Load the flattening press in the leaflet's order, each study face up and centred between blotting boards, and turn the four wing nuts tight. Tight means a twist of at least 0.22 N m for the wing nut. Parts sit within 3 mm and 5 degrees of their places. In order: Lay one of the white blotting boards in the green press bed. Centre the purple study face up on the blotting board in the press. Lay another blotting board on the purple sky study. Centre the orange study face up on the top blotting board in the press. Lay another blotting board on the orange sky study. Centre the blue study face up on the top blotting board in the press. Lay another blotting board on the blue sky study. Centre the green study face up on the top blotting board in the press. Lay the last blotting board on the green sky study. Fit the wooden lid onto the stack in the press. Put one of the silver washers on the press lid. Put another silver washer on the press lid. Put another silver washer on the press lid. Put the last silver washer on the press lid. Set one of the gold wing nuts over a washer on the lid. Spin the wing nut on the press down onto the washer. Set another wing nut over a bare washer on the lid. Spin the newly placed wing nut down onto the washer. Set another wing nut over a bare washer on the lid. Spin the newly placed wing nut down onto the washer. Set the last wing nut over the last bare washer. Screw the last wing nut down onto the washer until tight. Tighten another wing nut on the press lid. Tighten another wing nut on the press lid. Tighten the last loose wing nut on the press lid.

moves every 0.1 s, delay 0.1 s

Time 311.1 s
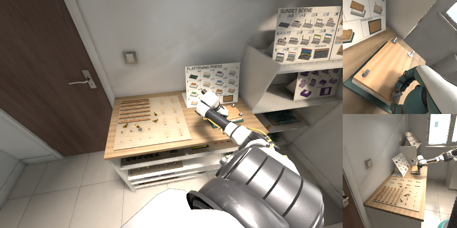C547 R579661393499600499597501526031t515524625i523569625m506570625r490541562l478540557e581606309 E460546

R500475498r500500502l501500501
R499484499l501500501
R499493499r500499501
Rl500499501
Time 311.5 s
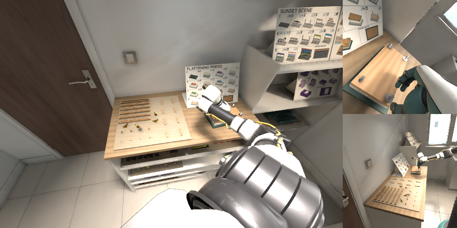C547 R579652393500600500597500526031t515524625i523570625m506570625r490541565l478540558e586600311 E460546

hold
R498498499t500497499i500503500m501503500
R491495498500499500500
R481493497500497500500t500498500m500502500
R464490495501495500500
